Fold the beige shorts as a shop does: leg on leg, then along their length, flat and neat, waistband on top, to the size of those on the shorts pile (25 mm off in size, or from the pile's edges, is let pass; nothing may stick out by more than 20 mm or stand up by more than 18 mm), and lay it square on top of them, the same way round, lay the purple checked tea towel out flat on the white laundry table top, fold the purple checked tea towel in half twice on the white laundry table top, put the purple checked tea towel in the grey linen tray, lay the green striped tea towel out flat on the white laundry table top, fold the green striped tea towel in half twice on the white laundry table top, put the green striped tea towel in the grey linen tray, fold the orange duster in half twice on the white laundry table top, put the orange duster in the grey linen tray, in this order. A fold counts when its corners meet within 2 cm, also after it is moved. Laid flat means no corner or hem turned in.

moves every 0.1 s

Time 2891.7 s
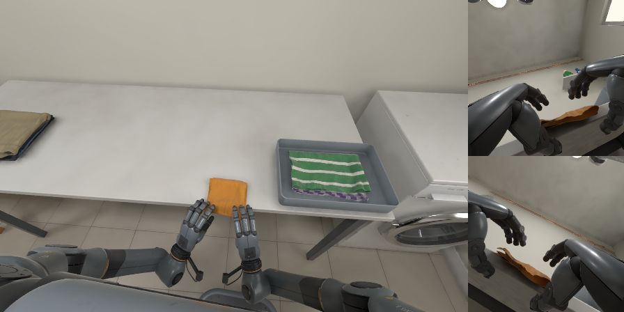C552 R503668319483510598500401510071t516503624i528590625m506590625r483591621e564621252 L481667321557509582499599490070t517497624i528410625m506410625r484410621e412613269 E509552

R501498511 L501499511e504496514
R500498510i500501500m500501500r500501500 L501498511e504496513
R500498508 L501498508e502497510
R501498506i500499500r500499500 L500497506t500499500i500501500m500501500r500502500e500497506
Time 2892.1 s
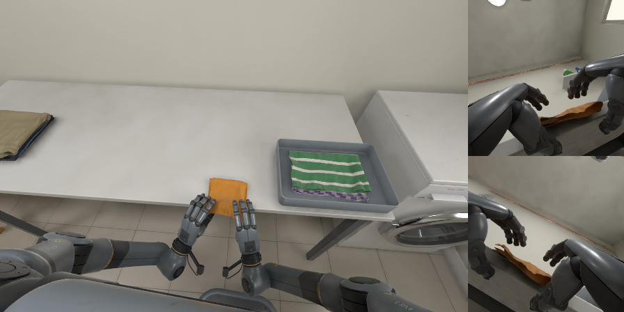C552 R503667323483510598500401510072t516503624i528591625m506591625r483591621e564620254 L481666325557509582499599490071t516497624i528409625m506409625r483409621e414611274 E509552

R501496503t500504500i500497500m500498499 L500495503t500496500e497496504
R500493500t500502500i500498500m500498500r500498500 L500493500t500498500m500502500
R500491498t500502500m500499500r500496500 L500492498499500500500t500498500m500501500r500503500
R500491498499500500500t501508500i500496500m500498500r501494500 L500491498t501493500i500504500m500503500r500506500
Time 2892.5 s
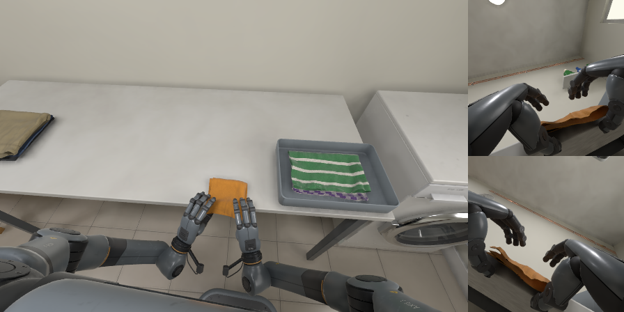C552 R503664323483511598500401511068t517505624i527589625m506590625r484588621e567619255 L481663325557510582499599489068t517495624i527410625m506411625r484412621e411609276 E509552

R500492498498500501500t500505500i500495500m500495500r500496500 L500492499499500500500
R500493499r500495500 L500493499499500500500t500492500i500505500m500503500
R500493499499500500500t500499500i500495500m500495500r500496500 L500493499499500500500t500490500i500504500m500502500r500502500
R500495499i500495500m500495500r500495500 L500493498t501487500m500502500
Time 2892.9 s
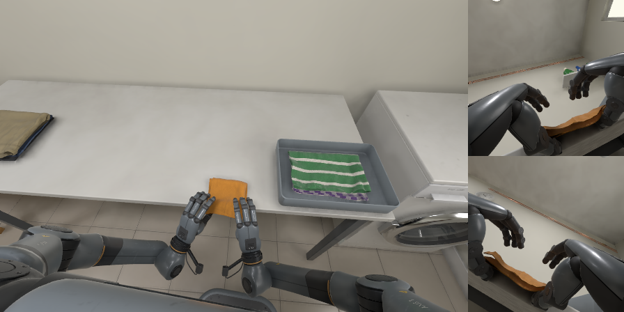C552 R503661322483513598501401513058t517509624i527583625m506584625r484582621e571618254 L481661325557512582499599487066t516498623i527416625m506414625r484417621e408607275 E509552

R500497499t500501500i500499500m500499500r500496500 L500494498t501485500i500503500
R500498499500500500500t500508500i500497500m500499500r500496500 L499497500499500500500t500485500i500505500m500504500r500503500
R500499500t500502500i500499500m500498500r500499500 L500499501t500488498i499508499m500507499r500505500
Rt500501500m500499500r500499500 Lt500488498i499508499m500508499r501507500
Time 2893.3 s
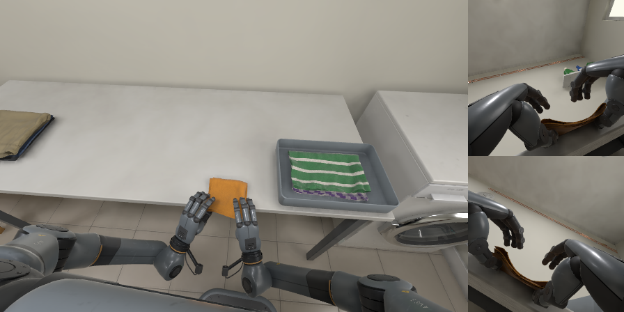C552 R503661322483513598501401513052t517513624i527580625m506582625r485579621e572618255 L481660325557512581499599486042t518479623i526422624m506419624r484420621e407606276 E509552

Rt500507499i500495499m500496499r500496500 Lt499506500i500499500m500503500r500501500
Rt500501500i500499500m500499500r500501500
Rt500504500i500498500m500498500r500497500
Rt500498500i500503500m500500501r500503500 Lt499509501m500499500
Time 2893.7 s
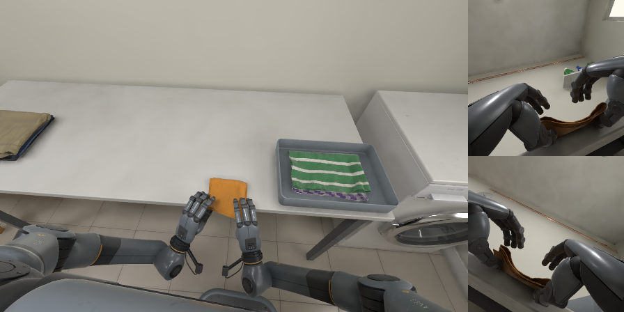C552 R503661322483513598501401513047t517515624i526578625m506580624r485577621e572618255 L481659325557512581499599486043t517480623i527420625m506421624r484420621e407606276 E509552

Ri500502500 Lt499509501
Rt500499500i500501500m500499500r500502500 Lt499509501i500501500m500501500r500501500
Lt499510501
Rt500502500i500498500m500497499r500498500 Lt499506501i500502500m500502500r500502500
R501500500t500503500i500499500m500499500r501494500 L500503500t500501500m500501500r500505500
R501501500499499500500t500508500i500496500m500498500 Lt500496500i500503500m500501500r500505500
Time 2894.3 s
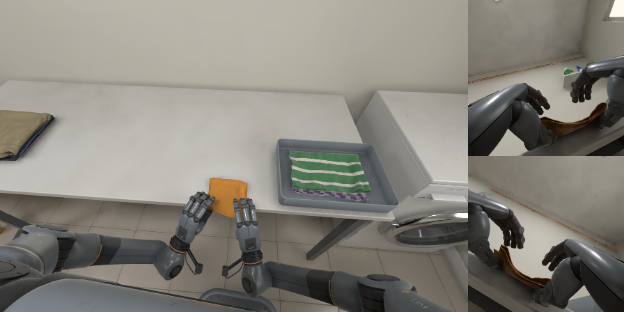C552 R503661322483513598501401513046t517515623i526578625m506578624r485577621e572618255 L481660325557512581499599486041t517479623i526422625m506422624r485422621e407606276 E509552

Rt500504500i500496500m500496500r500497500 Lt500490498i500506499m500503499r500505500
R500501500t500504500i500495500m500495500r500497500 L501502500t500489498i499507499m500504499
R499500499500500501500t500503500i500495500m500495500 Lt501487497i499509499m500505499r500503500
R499500499t500501500i500499500m500501500r500496500 L500501499501500500500m500505500r500503500
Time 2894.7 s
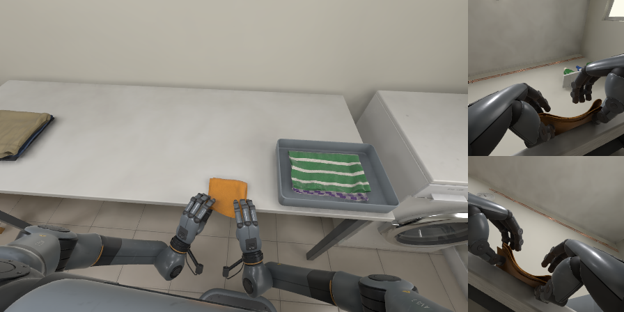C552 R503661322482514597501401514037t517520624i526574625m506574624r485573621e573618255 L481660325557512581499599486027t518470622i526428624m506425624r485427621e407607276 E509552

R500501499t500507499i500497500m500499500r500496500 L499501499t499506502i500501501m500502501r500504500
Rt500503500i500497500m500496500r500496500 Lt499507503i500502501m500503501r500505500
R500501500t500504500i500495500m500495500r500496500 L500501500i500502501m500504501r500504500
R500501500499500500500t500503500i500496500m500495500r500495500 L500502500499500500500t500500501i500504500r500505500
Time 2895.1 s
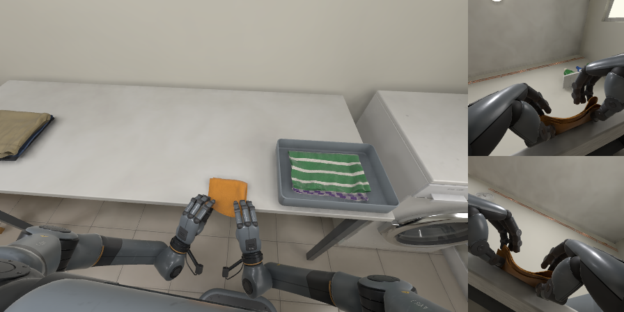C552 R503662322482514597501401514028t517525623i526570625m506570624r486568621e572618255 L481661325557511582499599487025t517472623i525432625m506430624r486433621e408607276 E509552

R500502500t500503500i500496500m500495500 L500502499t500498500i500504500m500505500r500504500
Rt500503500i500496500m500495500r500495500 Lt500496500i500505500m500505500r500505500
R500501499t500503500i500496500m500495500r500496500 L500501500t500496500i500505500m500505500r500504500
R500502499t500503500i500495500m500495500r500495500 L500502500i500505500m500505500r500505500
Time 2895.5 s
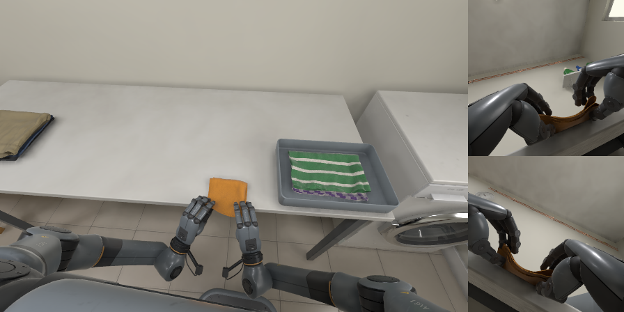C552 R503662322482515597501401515020t517528623i525565625m506564625r486562621e572618254 L481662325557512581499599486016t517469623i525438625m506436625r486438621e408607276 E509552

R500502500t500504500i500495500m500495500r500496500 L500502500499500500500t500496500i500504500m500505500
R500502500499500500500t500504500i500495500m500495500r500495500 L500502499t500496500i500505500m500505500r500505500
Rt500504500i500495500m500495500r500494500 Lt500496500i499505500m500505500r501506500
R500501500t500504500i500495500m500495500r500494500 L500501500t500496500i499506500m500505500r501506500
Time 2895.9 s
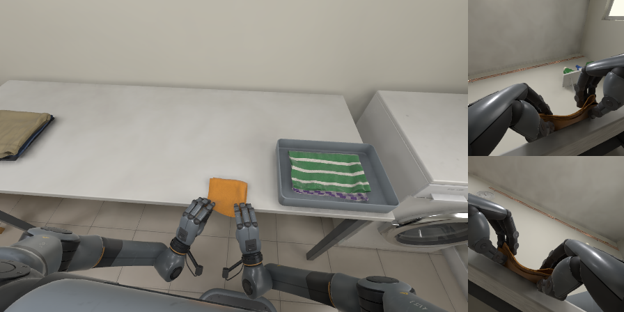C552 R503663322482515597501401516010t517532623i525559625m506558625r487557621e572619254 L481662324557513581499599485006t517465624i524443625m506441625r487443621e408607275 E509552

R500501500t500504500i500495500m500495500r501494500 L501501500t500496500i499506500m500506500r501506499
R500501500t500504500i500495500m500495500r501494500 L501501500t500495500i499506500m500506500r501506499
Rt500504500i499495500m500495500r500494500 L500501500t500494499i499507498m500506499r500505500
Rt500505500i499494500m500494500 Lt500497499m500507499
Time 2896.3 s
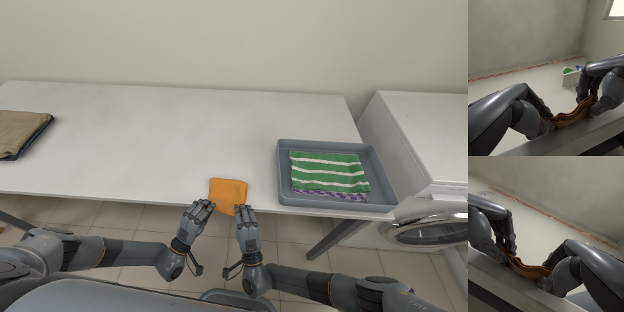C552 R503663322482515597501401516003t517535624i524555625m506553625r487549621e571619254 L481663325557513581499599485001t517465625i524447626m506446626r487451621e409608275 E509552

Rt500506500i499493499m500494500 Lt500492498m500503499r500502500
Rt500507498i500495498m500497498 Lt501484495i499509497m500505497
Rt501516495i499490497m500494497 Lt502477492i499512495m500506496
Rt502524492i499487495m500491495 Lt502475491i499513495m500507496
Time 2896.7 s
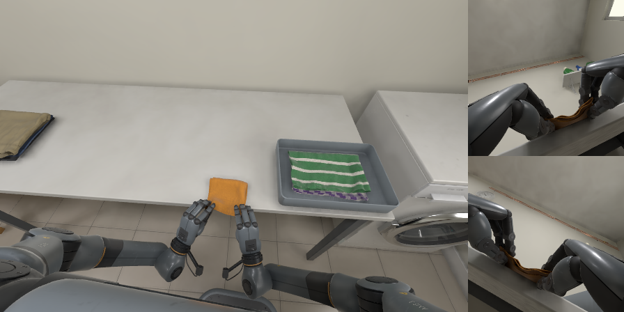C552 R503663322482515597501401516001t517534625i524551625m506552626r487547621e571619254 L481663325557513581499599485001t517465625i524448625m506447625r487452621e409608275 E509552

Rt502526491i499487495
Rt502522493i499489496m500492496
Rt501516495i499492497m500493497 Li499515494
Rt501515496
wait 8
L500501501
hold
hold
